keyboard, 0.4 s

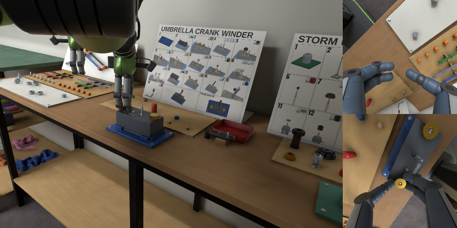R -118 227 633, 0 100 0, -6 0 -100, 18, tips 0 -19 145, 12 15 146, -12 17 146. L -318 192 833, 0 100 -1, -20 1 98, 22, tips 0 20 130, 12 -19 131, -12 -19 130. Base. Camera 302, 2 37 93, 100 -5 0

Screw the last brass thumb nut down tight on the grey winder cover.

R> d1 e11 x18 thumb 0 8 -5 index 0 -9 -3 middle 0 -6 -3
